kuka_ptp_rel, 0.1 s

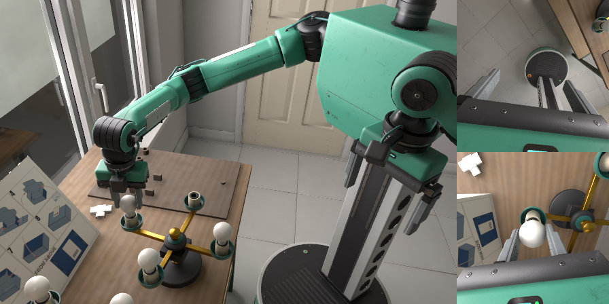R joints 65 27 -61 75 -116 99 165, 699 -194 199, 0 0 -100, -82 57 0, 43. L joints 101 60 -76 129 -70 105 -107, 411 254 443, 0 0 -100, 0 -100 0, 110. Torso joints 766. Base. Camera 850 454 840, -45 -66 -60, -84 54 4

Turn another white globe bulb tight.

R: PTP_REL {A1 0.00, A2 -0.12, A3 0.08, A4 -0.21, A5 -0.10, A6 -0.03, A7 0.80}
R: GRIP(39.6)
